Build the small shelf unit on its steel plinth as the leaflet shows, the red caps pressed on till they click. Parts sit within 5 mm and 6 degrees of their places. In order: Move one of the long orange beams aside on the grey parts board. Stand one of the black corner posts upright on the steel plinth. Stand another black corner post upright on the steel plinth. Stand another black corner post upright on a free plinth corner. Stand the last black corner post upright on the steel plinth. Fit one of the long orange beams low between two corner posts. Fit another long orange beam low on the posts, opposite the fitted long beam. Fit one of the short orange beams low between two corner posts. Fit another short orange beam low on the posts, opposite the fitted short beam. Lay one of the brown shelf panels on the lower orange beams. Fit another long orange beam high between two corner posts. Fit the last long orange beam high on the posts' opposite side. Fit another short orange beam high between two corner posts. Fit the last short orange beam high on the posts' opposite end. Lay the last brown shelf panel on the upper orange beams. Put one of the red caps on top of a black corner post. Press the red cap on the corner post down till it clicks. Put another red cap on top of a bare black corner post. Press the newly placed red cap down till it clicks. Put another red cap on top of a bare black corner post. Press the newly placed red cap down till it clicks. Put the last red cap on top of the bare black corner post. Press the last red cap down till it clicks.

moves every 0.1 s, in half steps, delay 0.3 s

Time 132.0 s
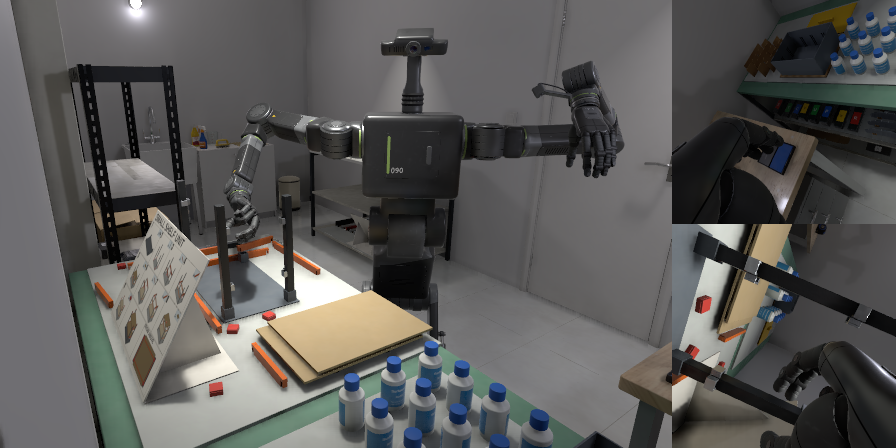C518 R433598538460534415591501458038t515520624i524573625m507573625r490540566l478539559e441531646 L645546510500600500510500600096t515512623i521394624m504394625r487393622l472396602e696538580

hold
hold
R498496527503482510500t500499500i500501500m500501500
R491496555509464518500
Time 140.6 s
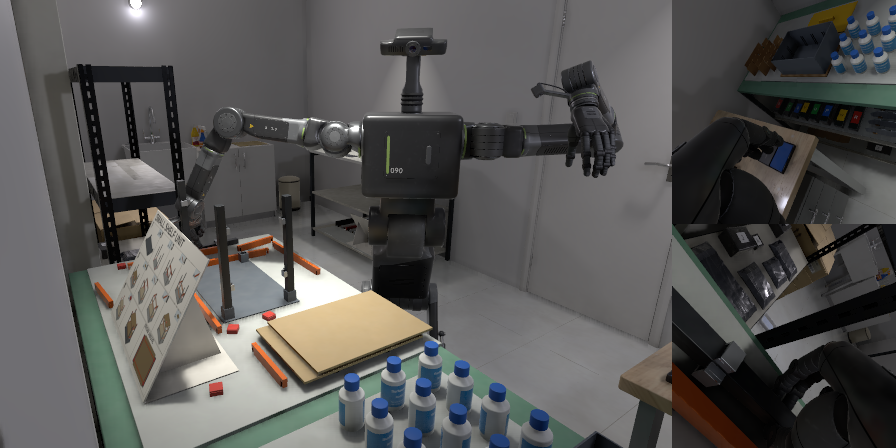C518 R378641634527594521439499579017t515529625i524561626m507561626r490540566l478539559e423529607 L645546510500600500509500600096t515512623i521394624m504394625r487393622l472396602e696538580

R501500495t502519494i498490497m500490496r500500497
Rr500500497l501500498
Rr500500497l500500498
Rr500500497l500500498
hold
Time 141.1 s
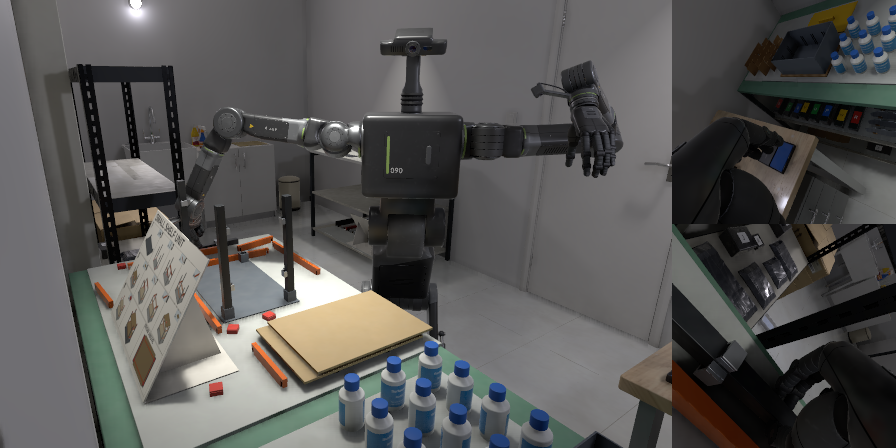C518 R378641634527594521439500579015t515531624i523561625m506561625r490540563l479540556e423529607 L645546510500600500509500600096t515512623i521394624m504394625r487393622l472396602e696538580

Rr500501497l500501498
hold
hold
Ri499492497l501499501
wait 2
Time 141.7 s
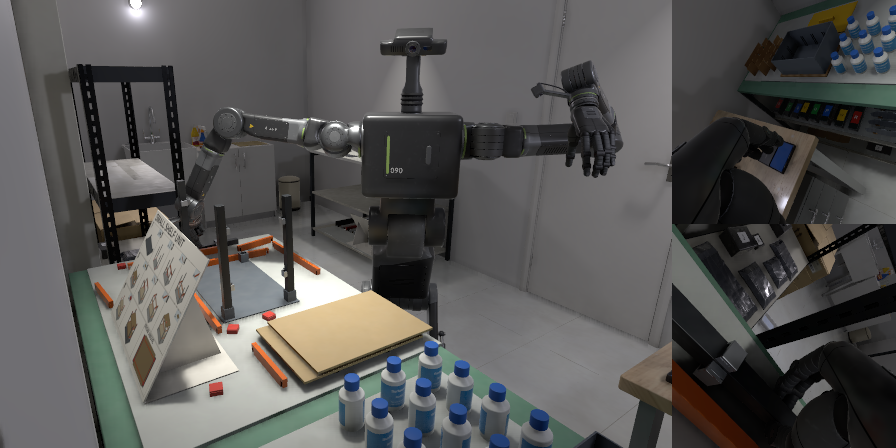C518 R378641634527594521439500579015t515530624i523560625m507560625r490541557l478541552e423529607 L645546510500600500509500600096t515512623i521394624m504394625r487393622l472396602e696538580

Rl501499501
hold
Rl501499501
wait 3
R502492496
R502482496
R500464500
R500452500e510462517
R500442500e512458521
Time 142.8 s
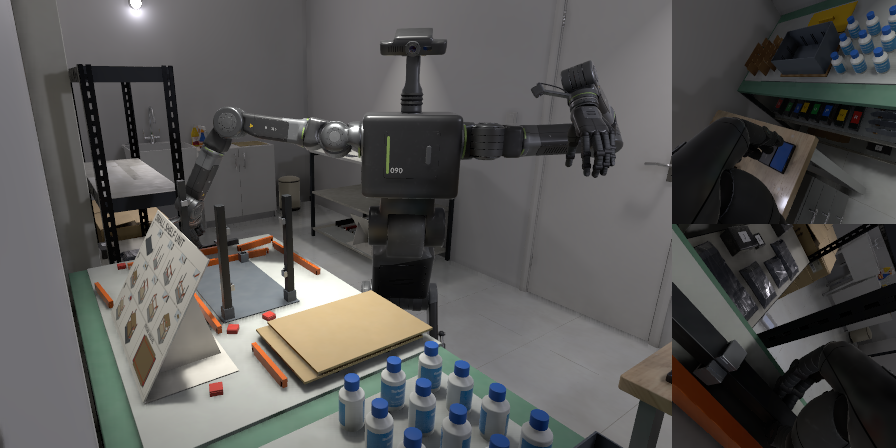C518 R379641633527594521439500579015t515530624i523561625m507560625r490541557l479539554e423529607 L645546510500600500509500600096t515512623i521394624m504394625r487393622l472396602e696538580

R503444498
R502462499
hold
R501496497
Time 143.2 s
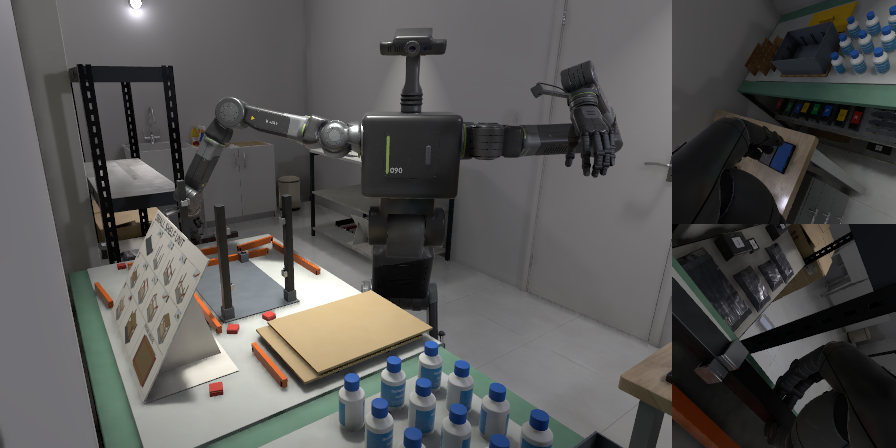C518 R378632634527594521439500579015t516530624i523561625m507560625r490541557l479539554e425522609 L645546510500600500509500600096t515512623i521394624m504394625r487393622l472396602e696538581

hold
hold
hold
hold
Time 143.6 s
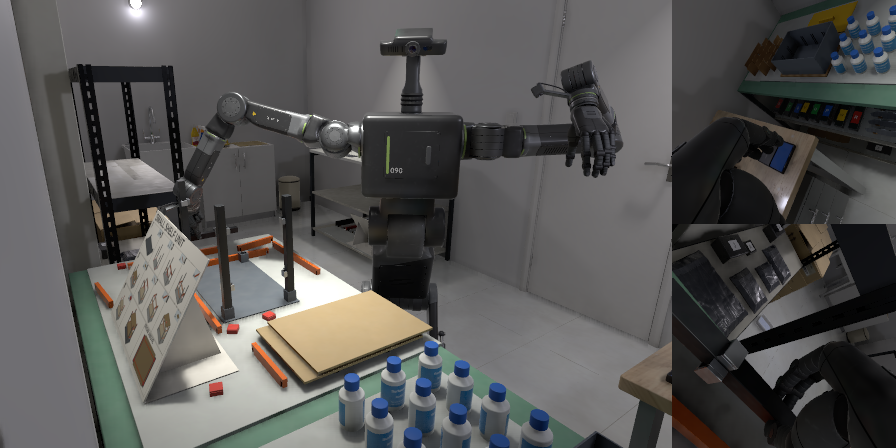C518 R378629634527594521439500579015t516530624i523561625m507560625r490541557l479539554e426519611 L645546510500600500509500600096t515512623i521394624m504394625r487393622l472396602e696538580

R504494500
hold
hold
R501496497
hold
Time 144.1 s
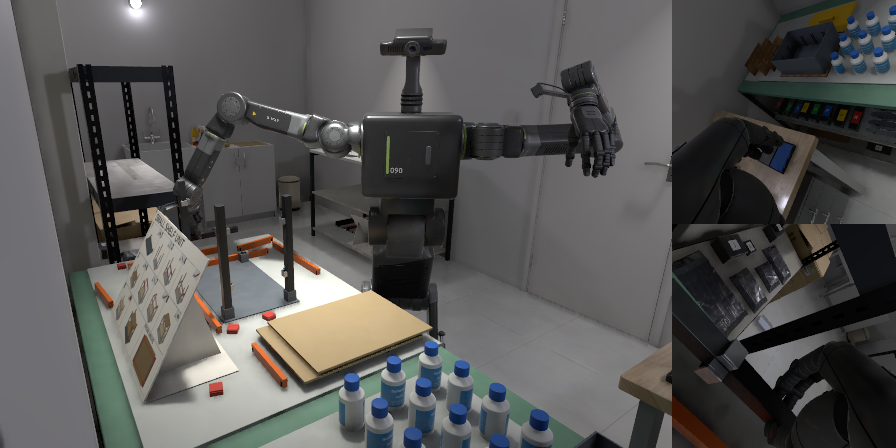C518 R379629634527594521439500579015t516530624i523561625m507560625r490541557l479539554e426519611 L645546510500600500509500600096t515512623i521394624m504394625r487393622l472396602e696538580

hold
R507484503493508504500
R512472509485518509500
R526454520480530514500
R542446524483540518500
R557442524490546518500
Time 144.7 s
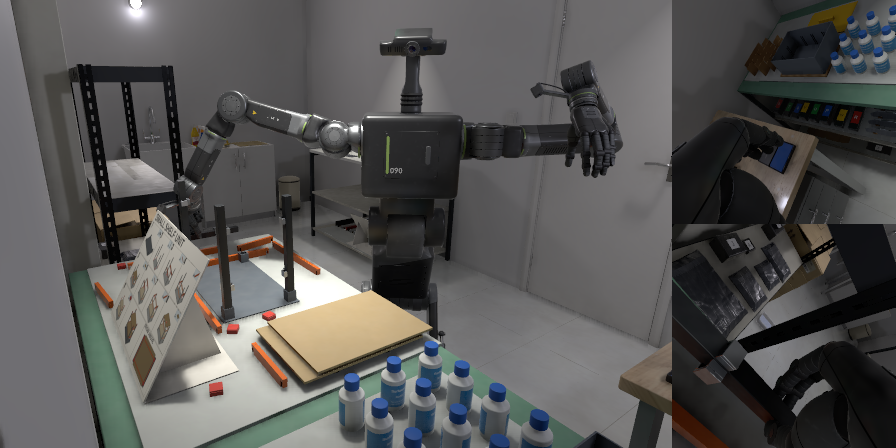C518 R379627634526595517442501581015t516530624i523561625m507560625r490541557l479539554e427518611 L644546510500600500509500600096t515512623i521394624m504394625r487393622l472396602e696538580

R566444516496548516500
R570446507501550518500
R571450497508550516500
R571454486513548518500e524456481
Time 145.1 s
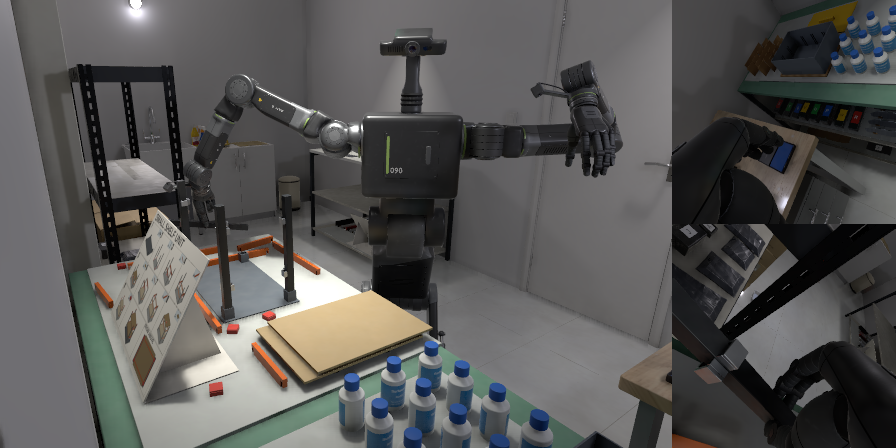C518 R388618639517599501466505594015t516530624i523561625m507560625r490541557l479539554e432506616 L645546510500600500509500600096t515512623i521394624m504394625r487393622l472396602e696538581

R567458476516546519500
R563462465519546519500
R558468456521544520500
R552472447524542521500
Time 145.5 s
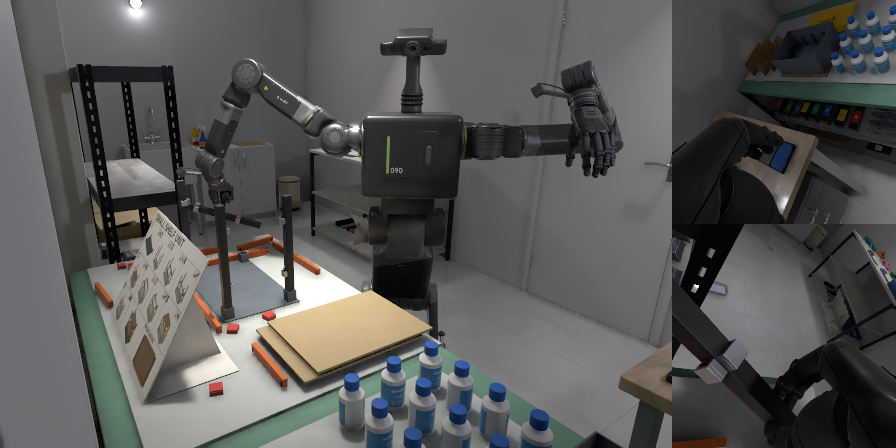C518 R401608638504600503499497600015t516530624i523561625m507560625r490541557l479539554e438494613 L645546510500600500509500600096t515512623i521394624m504394625r487393622l472396602e696538580

R548474443525542522500
R543476439526540524500
R538480435529538525500
R535484434530534526500
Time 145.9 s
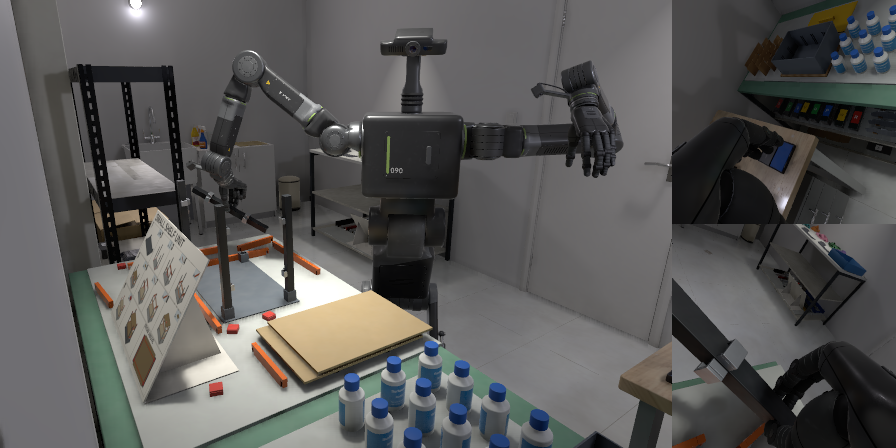C518 R412602630492598519531484594015t516530624i523561625m507560625r490541557l479539554e440490605 L645546510500600500509500600096t515512623i521394624m504394625r487393622l472396602e696538580

R531486435531532528500
R527488437532530530500
R524488439532528530500
R521490445534524533500
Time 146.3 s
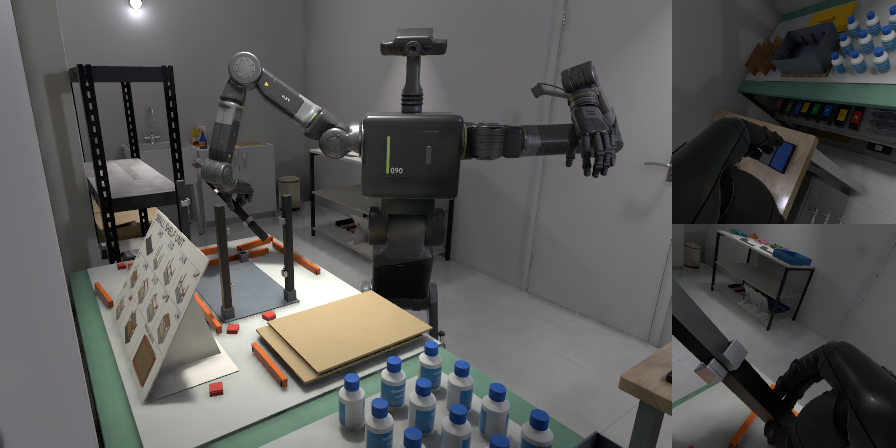C518 R419598619483591539555476580015t516530624i523561625m507560625r490541557l479539554e438492595 L645546510500600500509500600096t515512623i521394624m504394625r487393622l472396602e696538581

R517492455533520536500
R515494467531516540500
R514494477529510541500
R513496487526504540500
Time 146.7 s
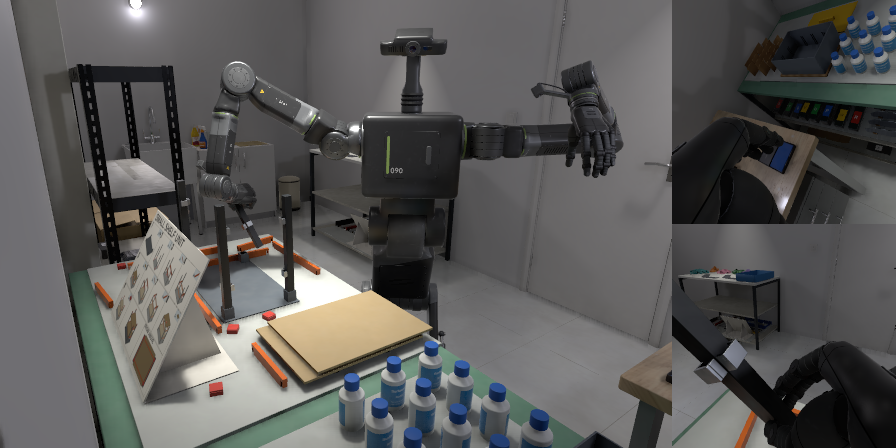C518 R424595607474571565576474560015t516530624i523561625m507560625r490541557l479539554e433499586 L645546510500600500509500600096t515512623i521394624m504394625r487393622l472396602e696538581

R511500496520498537500
R507502500514496531500
R505504501509494523500
R503508501505494516500
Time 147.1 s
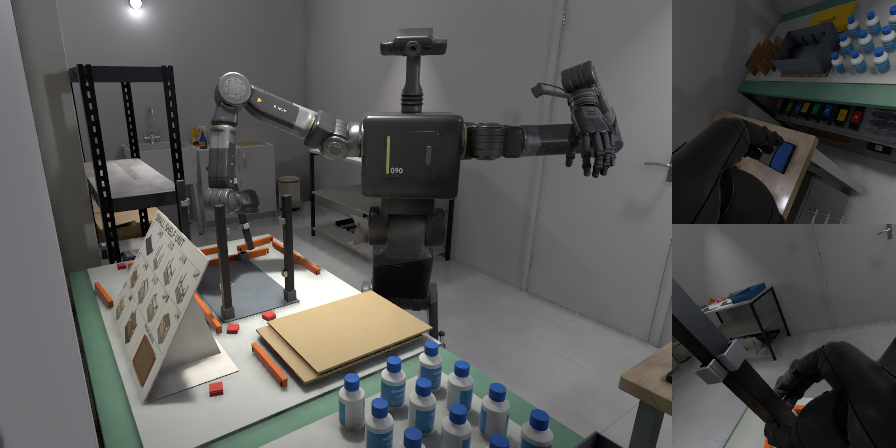C518 R426594604461548579585486551015t515530624i523561625m507560625r490541557l479539554e431506578 L645546510500600500509500600096t515512623i521394624m504394625r487393622l472396602e696538581

R503508501502496511500
R502506499501498506500
hold
hold
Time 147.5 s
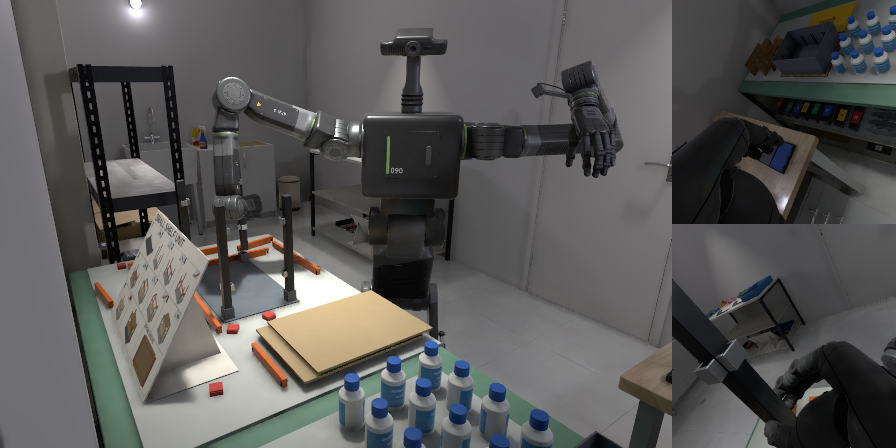C518 R426595605451536579584496554015t515530624i523561625m507560625r490541557l479539554e431509573 L645546510500600500509500600096t515512623i521394624m504394625r487393622l472396602e696538581

hold
hold
hold
R499498498
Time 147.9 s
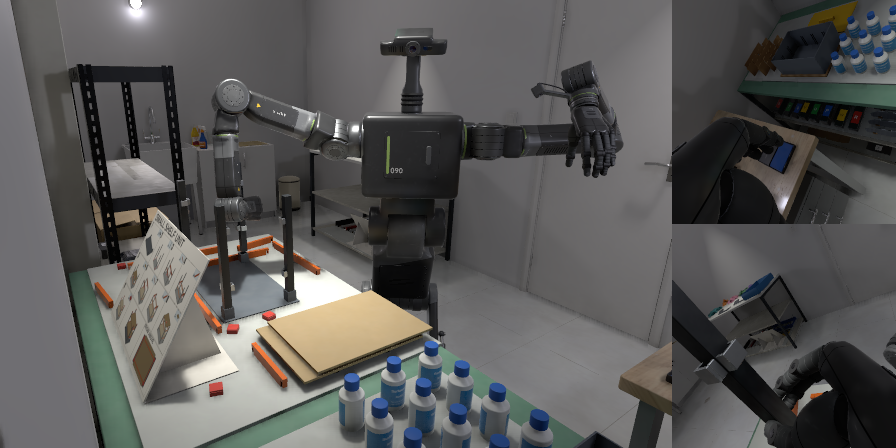C518 R426596605450535579584497554015t515530624i523561625m507560625r490541557l479539554e431510573 L645546510500600500509500600096t515512623i521394624m504394625r487393622l472396602e696538581

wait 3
R500504500501498502500
R500508500502498503500
R500508500
hold
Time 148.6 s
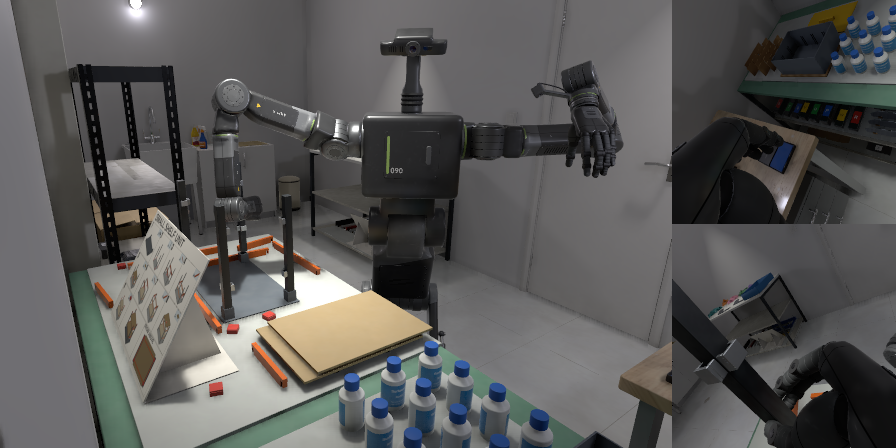C518 R426596605450535579584497554015t515530624i523561625m507560625r490541557l479539554e431510573 L645546510500600500509500600096t515512623i521394624m504394625r487393622l472396602e697538581

R501504497
R501506497
R501510497
R502510499
